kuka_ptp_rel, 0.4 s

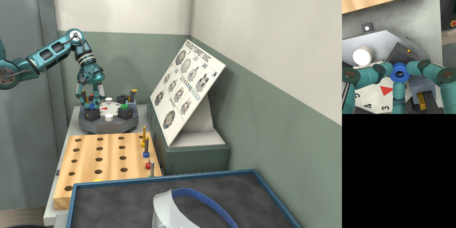R joints -45 5 110 -40 -101 -117, 366 187 971, 0 0 -100, -85 52 0, 22, tips 0 -19 152, 18 10 152, -17 10 152. Torso joints 822. Base. Camera 636 -767 1387, 3 91 -42, 100 0 6

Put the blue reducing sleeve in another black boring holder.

PTP_REL {A1 -0.04, A2 -0.17, A3 -0.71, A4 0.09, A5 0.65, A6 0.60}
GRIP(7.7)
